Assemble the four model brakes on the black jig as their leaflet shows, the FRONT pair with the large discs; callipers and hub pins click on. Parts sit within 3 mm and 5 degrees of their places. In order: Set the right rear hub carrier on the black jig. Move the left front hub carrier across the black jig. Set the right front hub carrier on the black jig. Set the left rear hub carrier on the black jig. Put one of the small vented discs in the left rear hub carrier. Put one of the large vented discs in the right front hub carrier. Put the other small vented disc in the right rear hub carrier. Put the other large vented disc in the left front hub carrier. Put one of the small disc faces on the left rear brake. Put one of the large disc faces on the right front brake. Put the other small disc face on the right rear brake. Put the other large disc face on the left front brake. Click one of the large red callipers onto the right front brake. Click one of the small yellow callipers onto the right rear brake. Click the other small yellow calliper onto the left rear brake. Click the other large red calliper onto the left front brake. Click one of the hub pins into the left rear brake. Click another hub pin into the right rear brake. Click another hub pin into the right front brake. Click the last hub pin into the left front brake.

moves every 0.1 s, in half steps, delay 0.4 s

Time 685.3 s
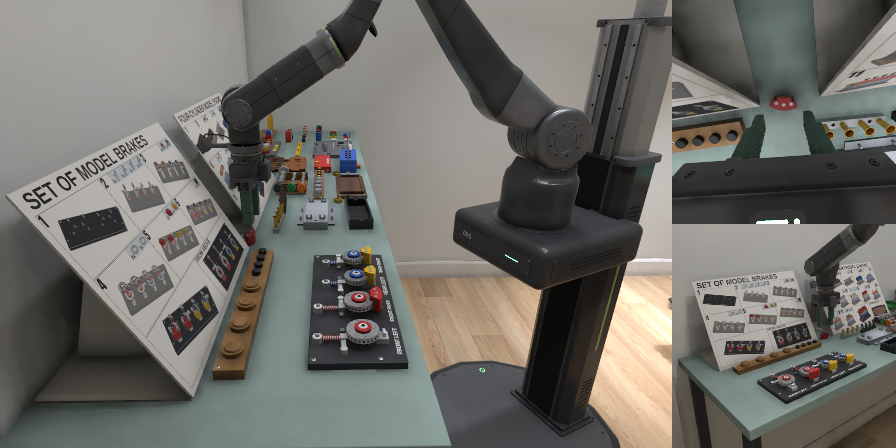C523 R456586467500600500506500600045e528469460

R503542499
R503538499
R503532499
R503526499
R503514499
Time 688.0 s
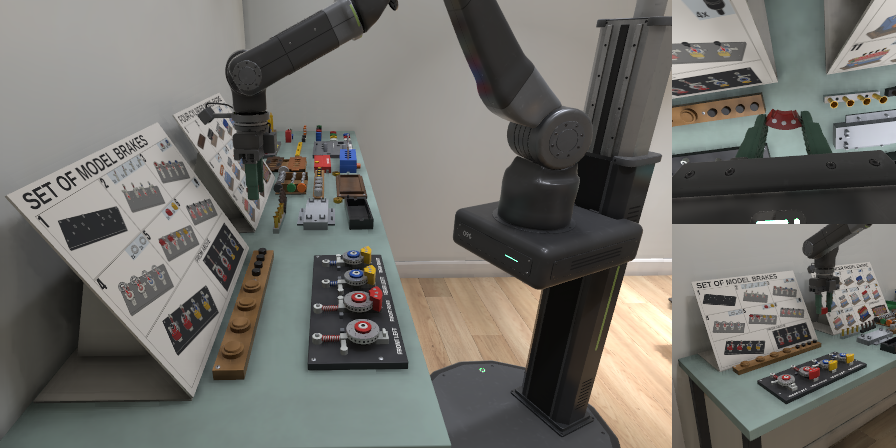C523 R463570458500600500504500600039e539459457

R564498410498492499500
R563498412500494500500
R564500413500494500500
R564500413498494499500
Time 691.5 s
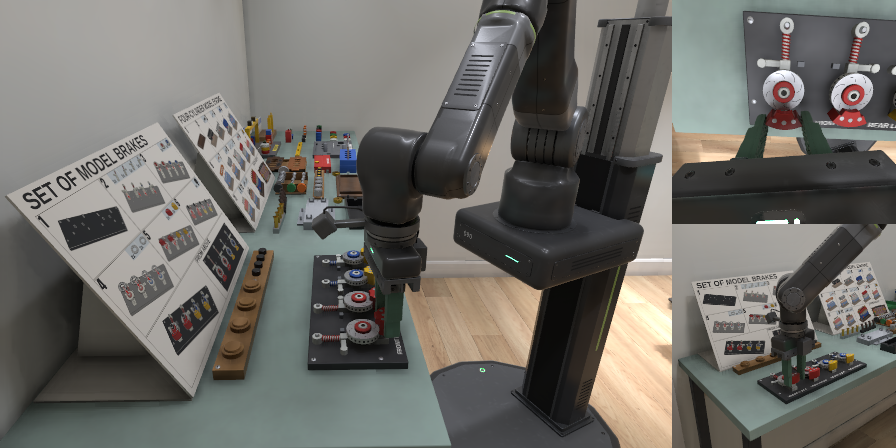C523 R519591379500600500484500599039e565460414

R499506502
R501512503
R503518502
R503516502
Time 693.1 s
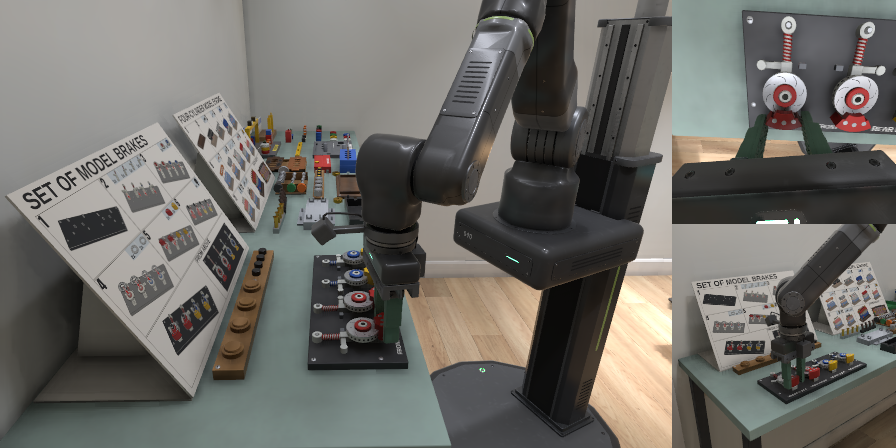C523 R518592379500600500484500599039e564461413

hold
hold
R501500503500500500510
hold
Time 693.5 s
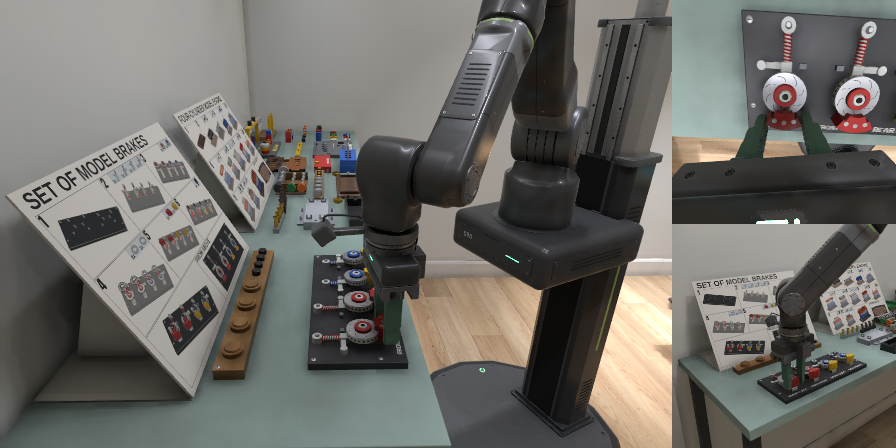C523 R518593379500600500484500599039e564461413

hold
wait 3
R502498501
hold
hold
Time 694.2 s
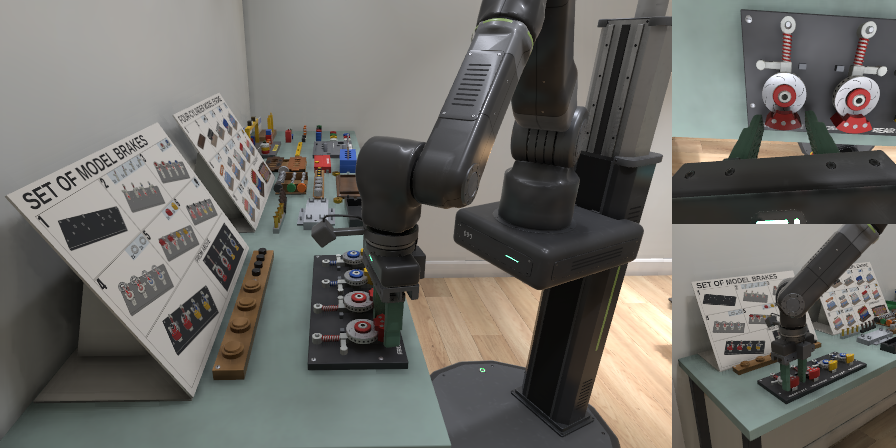C523 R518593379500600500484500599049e564461413

R500474504
R495452509500496500500
R471454529500486500500
R444466550500476500500
R430480563500470500500
R427488566500468500500
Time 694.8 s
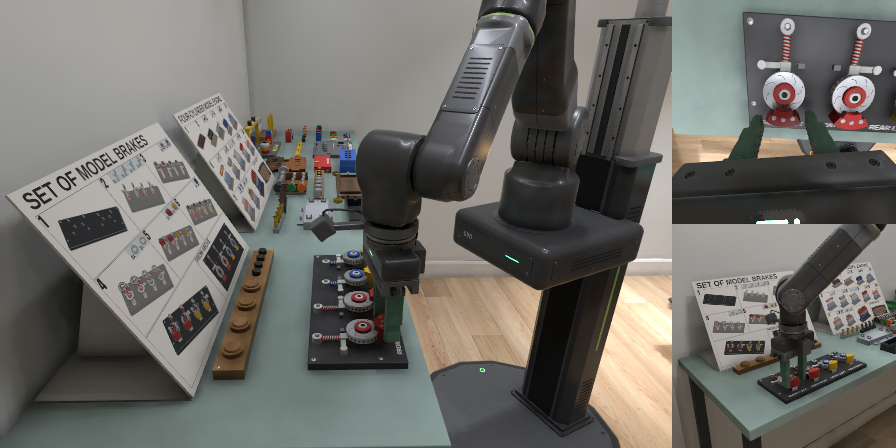C523 R518590379500600500484500599049e565460414

R426490568500466500500
R426490568500466500500
R426492568502468501500
R426492568501468503500
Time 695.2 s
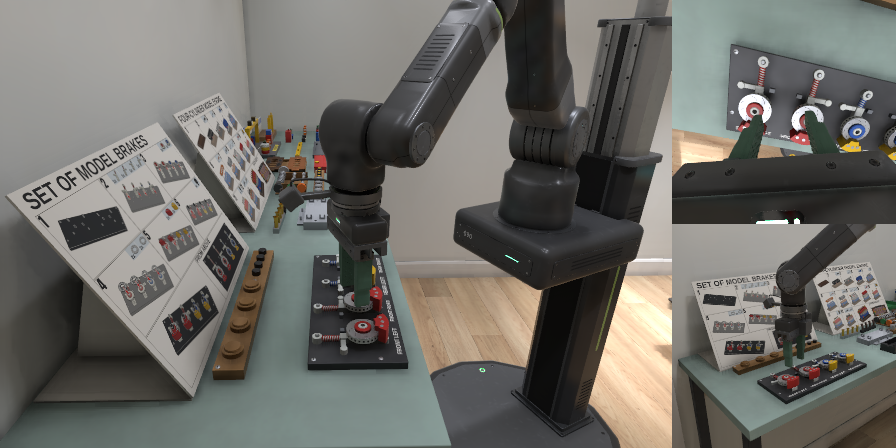C523 R505583390500600500465500594049e561457422

R426490568499466502500
R428490569500466500500
R426492568502466501500
R431494564502468501500
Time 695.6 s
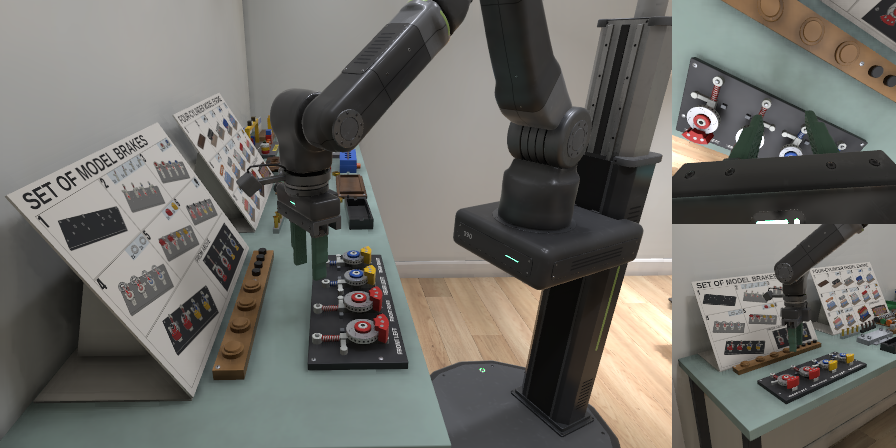C523 R489582405501600500442500582049e552459429

R448506548500476500500
R468520530499486502500
R487514513501494503500
R497502505
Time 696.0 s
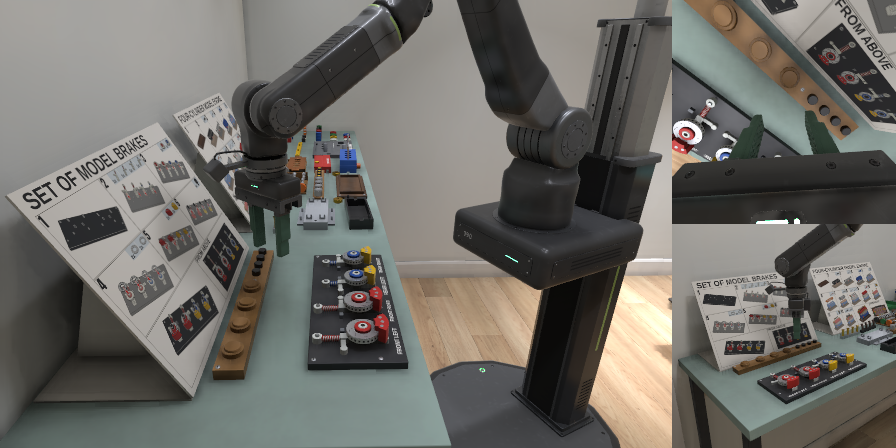C523 R472580420500600500423500564049e543462436

hold
R503500499500500500500
R503502499500500500475
R500518500
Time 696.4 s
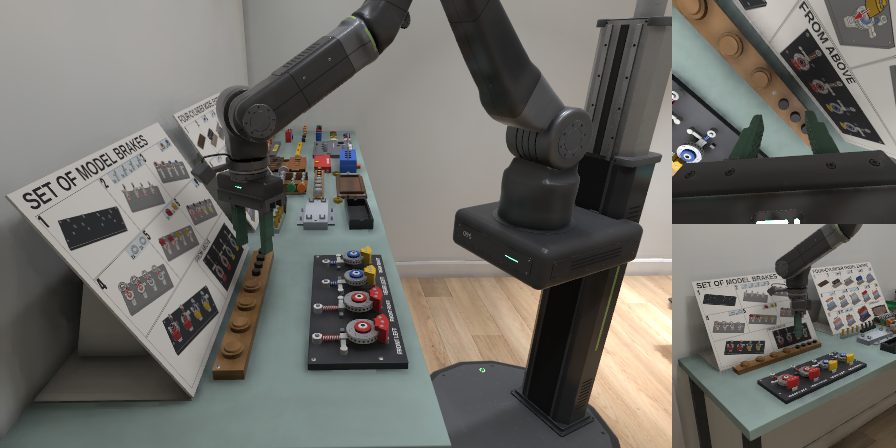C523 R465583425500600500417500556049e537466439

R500534500
R500540500
R502538501
R503534499
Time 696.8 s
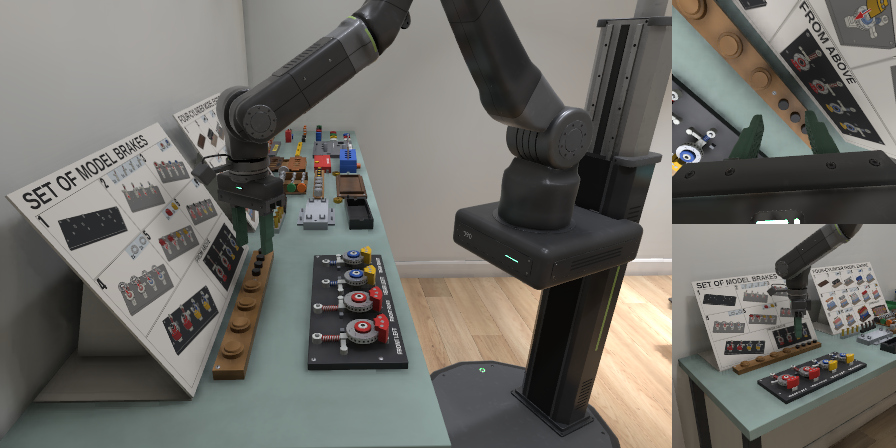C523 R465583425500600500417500556049e536466439

R503526499
R502514501
hold
hold
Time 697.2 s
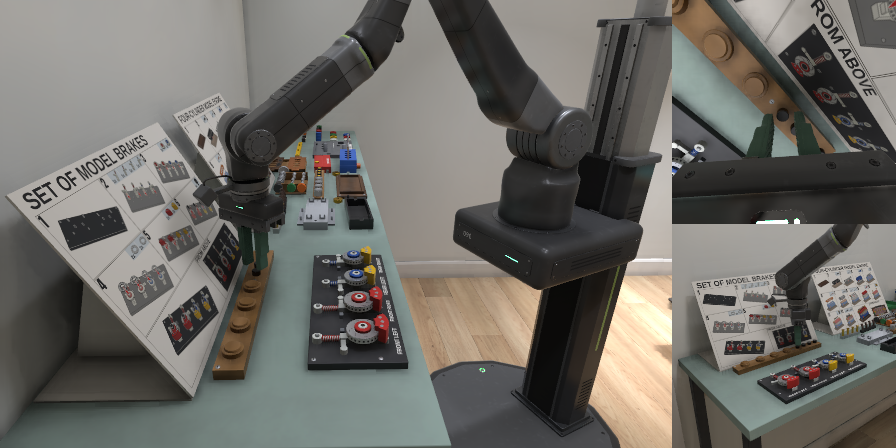C523 R465592425500600500417500556024e533470437

hold
hold
hold
R503498499
hold
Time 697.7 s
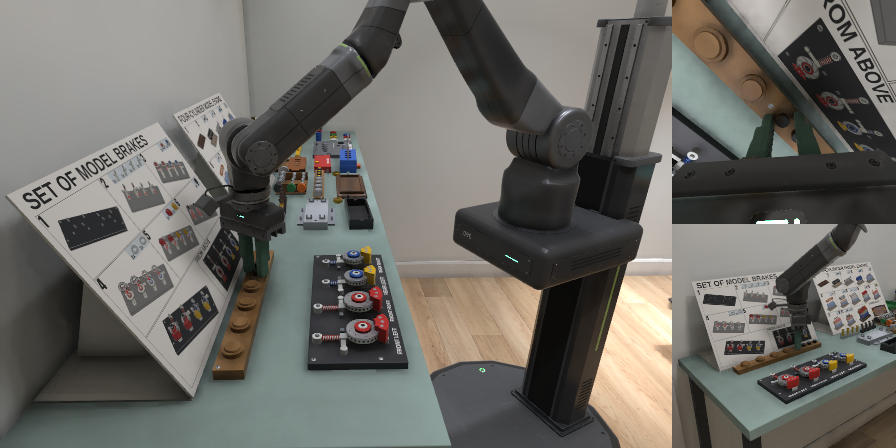C523 R465595425500600500417500556024e531472437

R501498498
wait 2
R502500501500500500477
hold
R502498501
hold
R503494499
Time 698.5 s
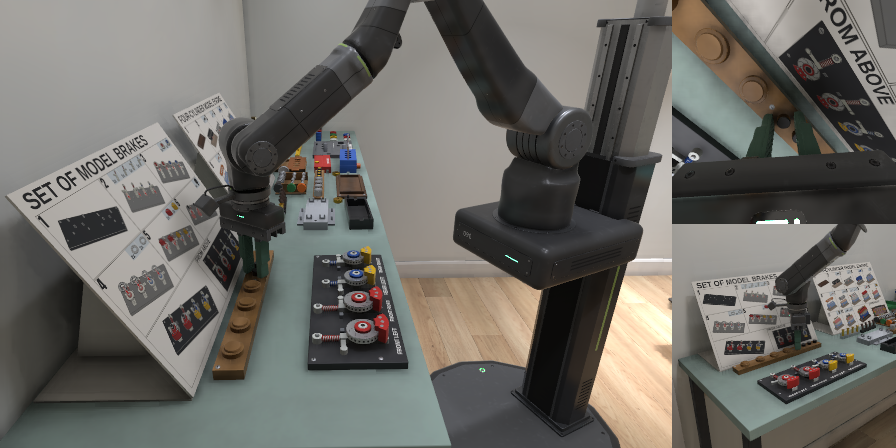C523 R465595425500600500417500556024e531472437

R504476500
R510456499500504500500
R534446495500516500500
R563450489500528500500
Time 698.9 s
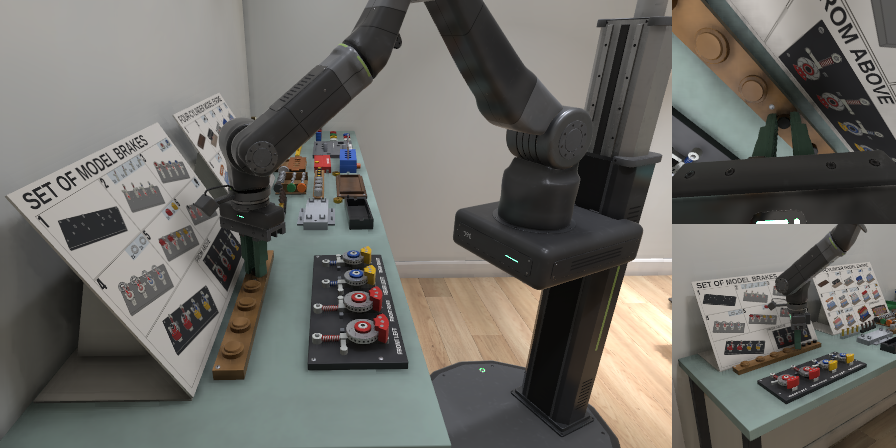C523 R465595425500600500417500556015e531472437

R584468485500538500500
R595486482500544500500
R597492482500546500500
R597490482499548497500
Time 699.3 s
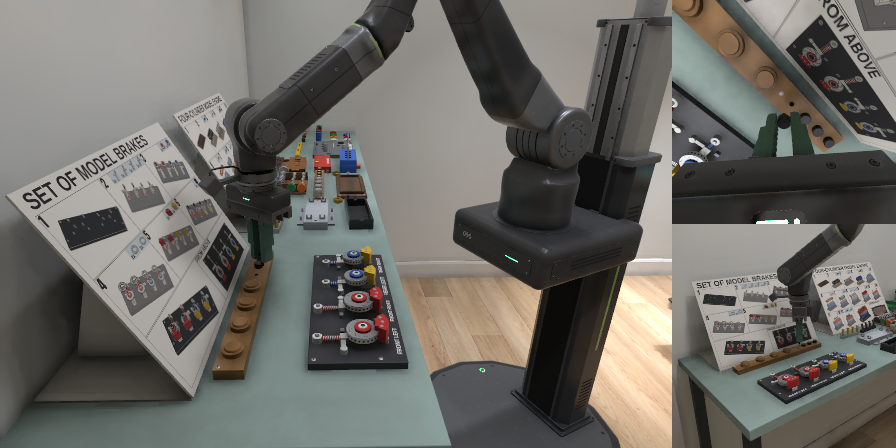C523 R470586424500600500422500563015e536467438

R597492482499548497500
R592496483500544500500
R571506487500532500500
R545518492498520499500
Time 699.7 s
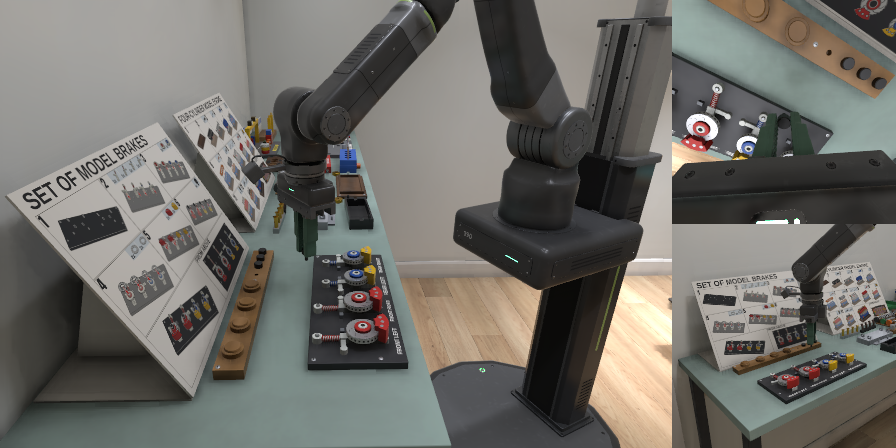C523 R491583420499600500448499585015e550456437

R520516498498510499500
R506504501500504500500
R502498501
hold
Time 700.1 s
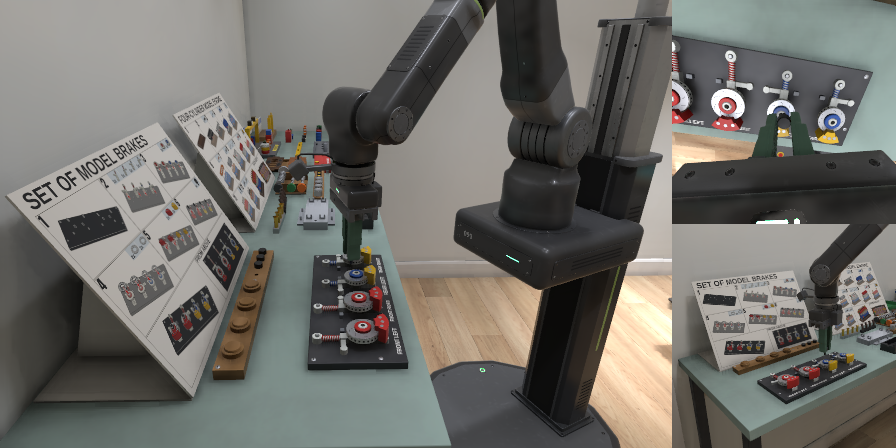C523 R508583417500600500475500597015e561450436

R502500501
R500508500
R502516501
R502520501
R502520501
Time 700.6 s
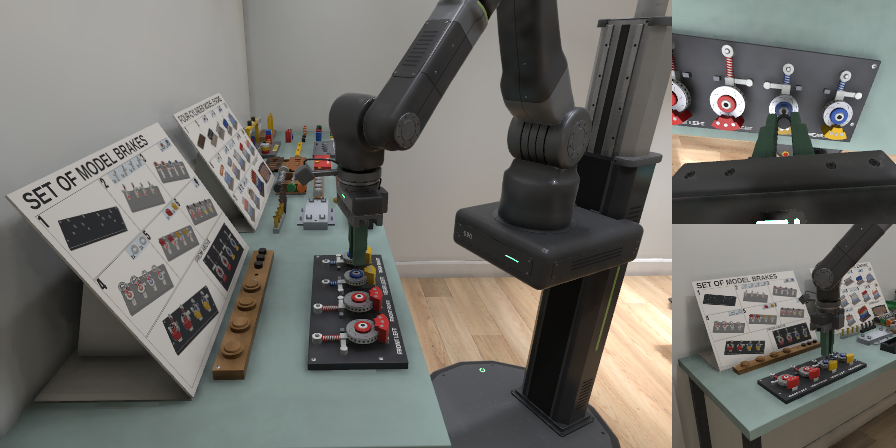C523 R510585417500600500478500597015e561451435

R502522501
R502520501
R502518501
hold
